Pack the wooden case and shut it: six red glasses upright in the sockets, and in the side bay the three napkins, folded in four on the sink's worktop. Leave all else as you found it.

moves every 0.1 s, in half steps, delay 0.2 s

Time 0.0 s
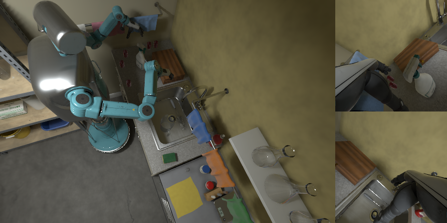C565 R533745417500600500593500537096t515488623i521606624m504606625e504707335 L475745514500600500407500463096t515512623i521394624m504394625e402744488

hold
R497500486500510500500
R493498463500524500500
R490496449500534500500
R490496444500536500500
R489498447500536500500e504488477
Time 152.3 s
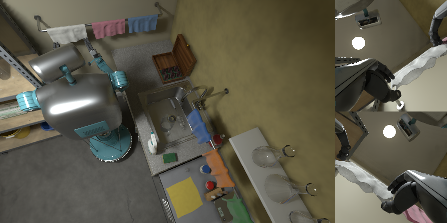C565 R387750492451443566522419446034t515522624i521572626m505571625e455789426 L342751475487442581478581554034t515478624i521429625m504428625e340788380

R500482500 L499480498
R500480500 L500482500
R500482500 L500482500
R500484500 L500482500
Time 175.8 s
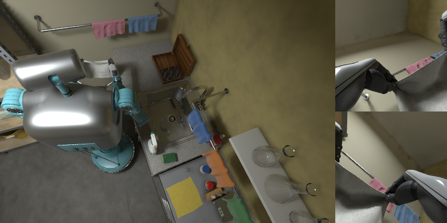C565 R438753454470520593499402521000t515541625i522548625m508549625e498764349 L388753451518520596501598480000t514458625i522450625m504453626e341764335

Lt505467483 B523506432
B521505438
B518504446
B515504457
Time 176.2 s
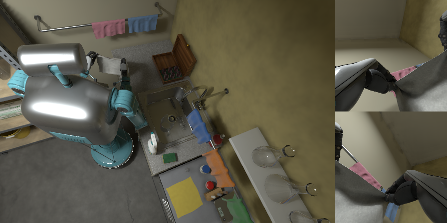C565 R461753458490520597503402521000t515541625i522548625m508549625e497764342 L411753466538520590497598480000t514457624i522452625m504452626e341764364

B511503468
B507502480
B503501491
B503503490
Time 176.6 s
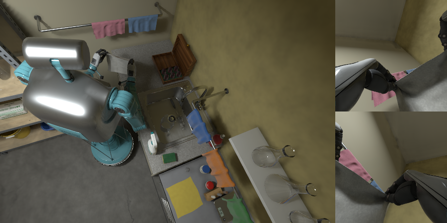C565 R474753458502520598505402520000t515541625i522548625m508549625e495764338 L426753472549520585494598480000t514457624i522452625m504452626e344764381

B506508478
B510514462
B514520449
B518523439
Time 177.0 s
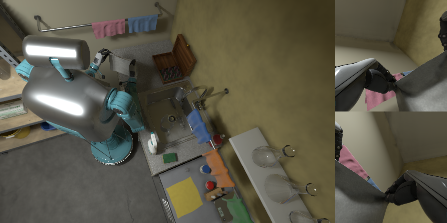C565 R478753457508520598507402519000t515541625i522548625m508549625e493764337 L431753473554520582493598481000t514457624i522452625m504452626e344764387

B520525433
B520525431
B519524433
B517522440
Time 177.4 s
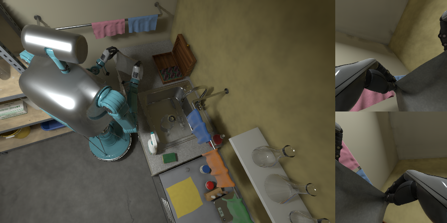C565 R490753455526520594510402518000t515541625i522548625m508549625e483764334 L446753480568520571490598482000t513457624i522452625m504452626e345764409

B514519450
B511514462
B506508477
hold
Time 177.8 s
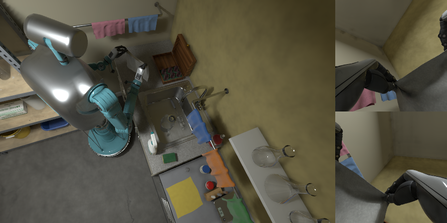C565 R500753450542520588513402516000t515541625i522548625m508549625e472764332 L462753483579520558487598484000t513457624i522452625m504452626e350764432

hold
hold
hold
hold
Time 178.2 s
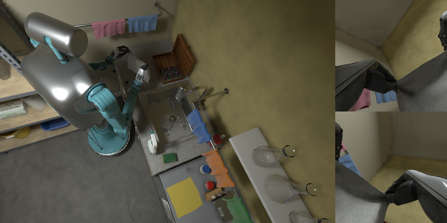C565 R502753449544520587513402516000t515541625i522548625m508549625e469764332 L464753482581520556486598485000t513457624i522452625m504452626e352764436

hold
hold
hold
hold
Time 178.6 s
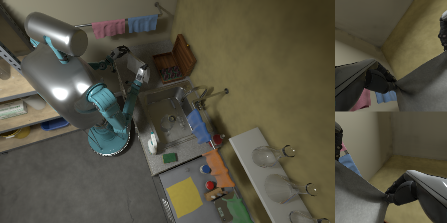C565 R502753449544520587513402516000t515541625i522548625m508549625e469764332 L464753482581520556486598485000t513457624i522452625m504452626e352764436

hold
hold
hold
hold
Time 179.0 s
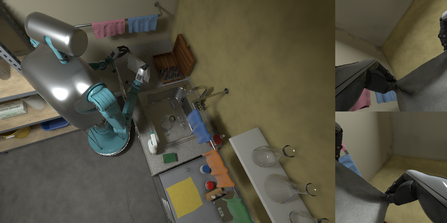C565 R502753449544520587513402516000t515541625i522548625m508549625e469764332 L464753482581520556486598485000t513457624i522452625m504452626e352764436

hold
hold
hold
R499512498498502501500 L497512499498498501500
R497524499497502502500 L497524499497498504500
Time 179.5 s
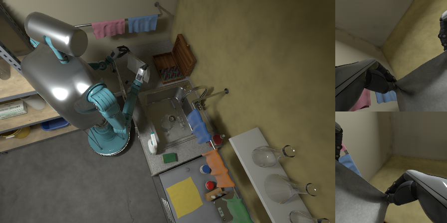C565 R502753449544520587513402516000t515541625i522548625m508549625e469764332 L464753482581520556486598485000t513457624i522452625m504452626e352764436

R498534501495502503500 L497534499496498505500
R499540503494504506500 L499540503494496506500
R504540507494504506500 L504542507494496506500
R510540513492502507500 L510540513494498506500
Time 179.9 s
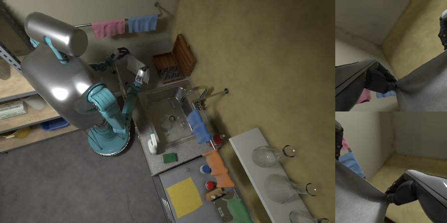C565 R502759449545523586515403518000t515541625i522548625m508549625e468764332 L463759482579523556484597482000t513457624i522452625m504452626e351764435

R514536517491502505500 L514536517494498506500
R518534520494502506500 L516534521492500507500
R519532522494500506500 L517532523492500507500
R520532523492500507500 L520530523492500507500
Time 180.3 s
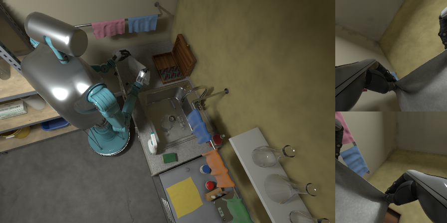C565 R504767452546529584520405523000t515541625i522548625m508549625e467765335 L466767485577529557481596478000t513457624i522452625m504452626e354765435

R522530522492500507500 L523528524494500506500
R522530522492500507500 L521530525494500506500
R521528525494500506500 L521530525493500508500
R521528525494500506500 L521528525492500507500
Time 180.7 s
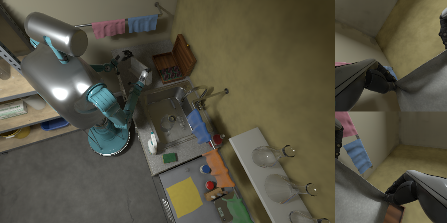C565 R509775457544536582524407528000t515541625i522548625m508549625e470765342 L470774491576535555476593473000t514457624i522452625m504452626e361764438

R523528524492500507500 L521528525494500506500
R523528524492500507500 L523528524494500506500
R523528526492500507500 L523528524492500507500
R521528525491500505500 L521528525492500507500
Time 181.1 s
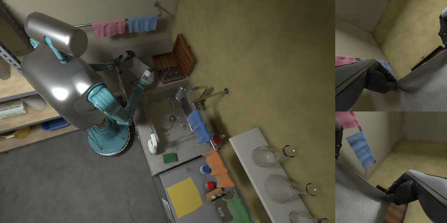C565 R513780462542541581528409531000t515541625i522548625m508549625e472764347 L474780495574541553473591469000t514457624i522452625m504452626e365764441

R521528525491500505500 L521528525492500507500
R523528524492500507500 L521526525492500507500
R522526522494500506500 L520524523492500507500
R518522520494500506500 L519522522494500506500
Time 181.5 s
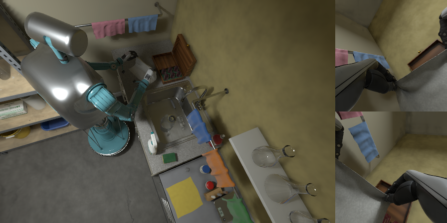C565 R517786467541547578531412536000t515541625i522548625m508549625e475762354 L479786501572547551469588464000t514457624i522452625m504452626e372762444

R513518516 L514518517496500505500
R510512510495500503500 L509514511497500504500
R506506506 L505508504
L501502502
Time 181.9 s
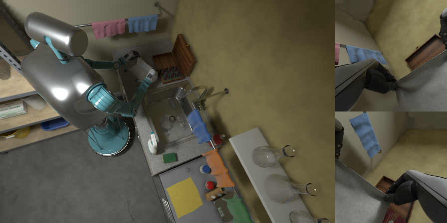C565 R520791471539551577534415539000t515541625i522548625m508549625e477760360 L482791505571551549466585461000t514457624i522452625m504452626e378760448

hold
hold
hold
hold
hold
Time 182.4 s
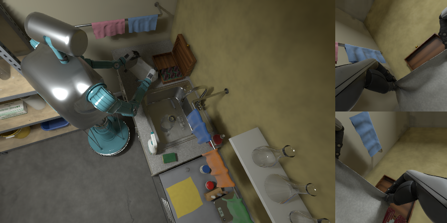C565 R521791472539552576535415540000t515541625i522549625m508549625e478760361 L483791505570552549465585460000t514457624i522452625m504452626e379760448

hold
hold
hold
hold
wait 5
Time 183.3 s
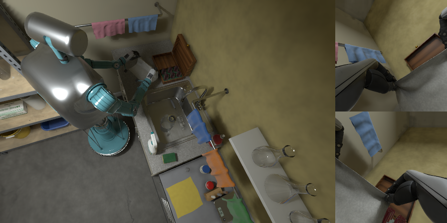C565 R521791472539552576535415540000t515541625i522549625m508549625e478760361 L483791505570552549465585460000t514457624i522452625m504452627e379760448

hold
hold
hold
hold
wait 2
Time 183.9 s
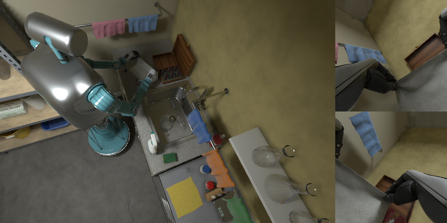C565 R521791472539552576535415540000t515541625i522549625m508549625e478760361 L483791505570552549465585460000t514457624i522452625m504452627e379760448

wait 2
R493504492499500503500 L493504492497500502500
R485510485496500505500 L487510484494500506500
R479514479492500507500 L478514478492500507500
R477516476492500507500 L477516474492500507500e472514474
R477520474493502508500 L477520474490500508500e474512473
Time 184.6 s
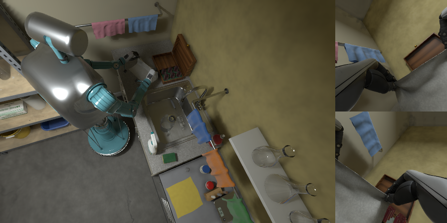C565 R520792470538554575536416541000t515541625i522549625m508549625e476761359 L481792504569554548464583459000t514457624i522452625m504452627e377761446

R477522476491502509500 L477522476490500508500
R478524478490500508500 L478524478490500508500
R478526478492500507500 L478526478490500508500
R481528478492500507500e481506483 L481526478490500508500
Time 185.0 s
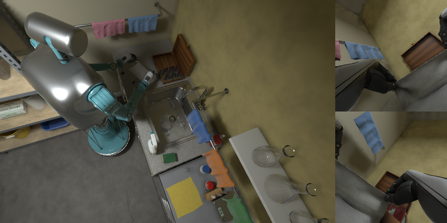C565 R515797465535560572541421546000t515541625i522549625m508549625e469764354 L476797498566561544459579453000t514457624i522452625m504452627e371764440

R482528480490500508500e482506485 L482528480492500507500
R482530480490500508500e479504487 L482530480493500508500
R480532481493500508500e478504489 L482530480492498507500
R483530482492500507500e481504490 L482532480490498508500
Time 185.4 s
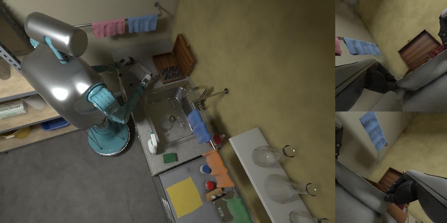C565 R510802460532566568545427551000t515541625i522549625m508549625e465765350 L472802493563567540455573448000t514457624i522452625m504452627e369765434

R483530482492500507500e482502492 L483532482492500507500
R486530483492500507500e484502493 L486530483494500506500
R488528486494500506500e488502495 L488528486494500506500
R492522490 L491522489496500505500
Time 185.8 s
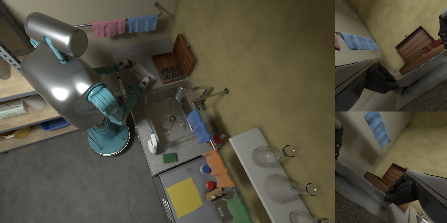C565 R506809456528572564549432555000t515541625i522549625m508549625e461766348 L468809489559572536452568444000t514457624i522452625m504452627e367766429

R493516492497500502500 L493516492497500504500
hold
hold
R500502500
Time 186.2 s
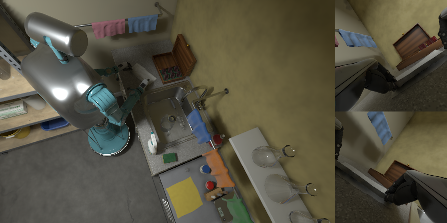C565 R504814454526574562550435557000t515541625i522549625m508549625e460766347 L466814487557575534450564442000t514457624i522452625m504452627e367766427

hold
hold
R501498502 L502498503
R505496504t503528486i497483491m497492495 L503496505t505474488i497516492m501508494
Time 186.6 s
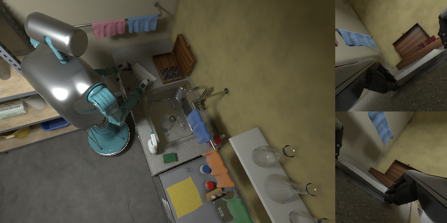C565 R504815453526575561551436557000t515541625i522549625m508549625e459766347 L466814486556575534449564442000t514457624i522452625m504452627e367766427

R506494506t501509495i499499498m497503499 L506494506t503493496i499500499m501495498
R506494506t500490499i500515501m498514500 L506494506t502512500i499487500m501487499
R503496505t500486500i499518501m499516501 L503494505t502517500i500483500m501487498
R503494505t501483500i499517499m499517501 L503494505t502520501i499483499m501485499
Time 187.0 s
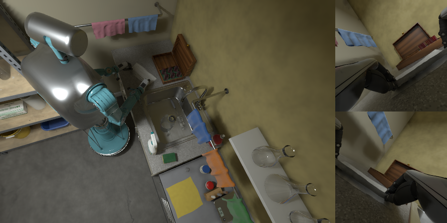C565 R505814454526575561550435557000t515541624i522550625m505550624e459766348 L466814487556575534450564442000t513456624i522450625m503450626e367766427

R505494504t500490501i499508500m499508501 L506494506t500511501i500490500m500491500
R504496503t500497500i500502499m500502500 L503494505t500503500i500498500m500496501
R500498500i500499500 L498498501t500499500
R495498496 L494500494
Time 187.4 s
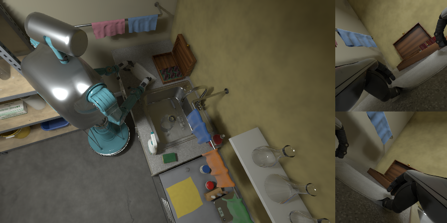C565 R506813455526575561551436557026t515527624i521568625m504568625e459766349 L467812489556575534450564442026t515474624i521432625m504434625e369766426

R491498489 L490498490
R486498483 L487496484
R481496478 L481494478
R481492478 L481492478
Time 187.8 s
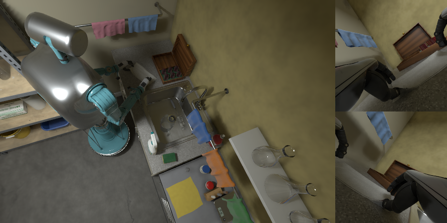C565 R505812454526575561551436557025t515527624i521567625m504567625e457766348 L466812488556575534450564442024t515473624i521434625m504434625e368766425

R488494486 L488496486
hold
L500500500
hold
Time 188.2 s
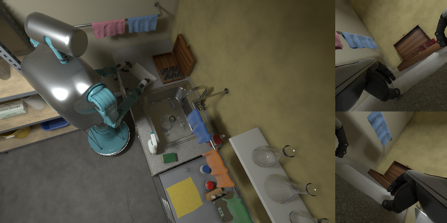C565 R501811450526575561551436557025t515527624i521567625m504567625e452767344 L463811484556575534450564442024t515473624i521434625m504434625e365767419

R499498498 L499498498i500499500m500499500
R497490490503500498500 L493490492504500495500
R495480482506500494500t500499500i500501500m500501500 L488478486509500491500t500502500i500498500m500498500
R493468474510500492500 L478464478516500487500
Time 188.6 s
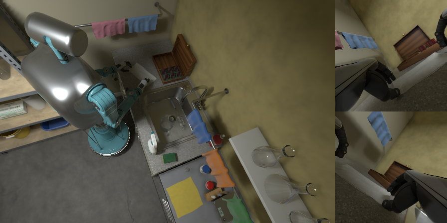C565 R501811450526575561551436557025t515527624i521567625m504567625e452767344 L463810484556575534449564442024t515473624i521434625m504434625e365767419

R492458465511500491500t500498500i500502500m500502500 L475450471520502482500t500503500i500498500m500498500
R493448463512498489500t500498500m500502500 L474440469522502478500
R497442461514498488500t500497500i500502500m500503500 L477434474526500477500
R504436461516498487500m500502500 L485430485528500476500m500499500
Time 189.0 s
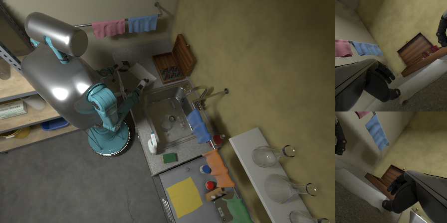C565 R500805445529570565547430553026t515526624i521568625m504568625e452766336 L459803480563566541455574449028t515475624i521432625m504432625e355766422

R509432463516496487500t500498500i500502500m500502500 L494430494528500476500i500499500
R517430468517496489500 L500428500528500476500e493494536
R520428470515496490500t500498500i500502500m500502500 L501428502528500476500t500501500m500499500
R524428473515496490500 L500426504528500476500
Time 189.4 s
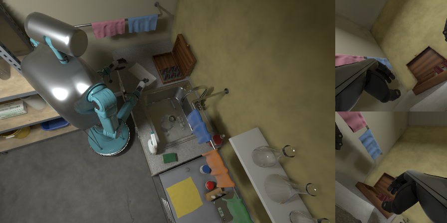C565 R501791437534560573539421547031t515523624i521570625m504570625e456764324 L456788476572546552469588465031t515476624i521431625m504430625e347765427

R524428473515496490500t500498500i500502500m500502500 L500428504528500476500i500499500
R524432473514496488500e549478464 L500428504528498476500
R523436476512496489500t501498500i500502500 L502430503529498477500t500501500
R520440478513496490500m500501500 L502432503527500478500
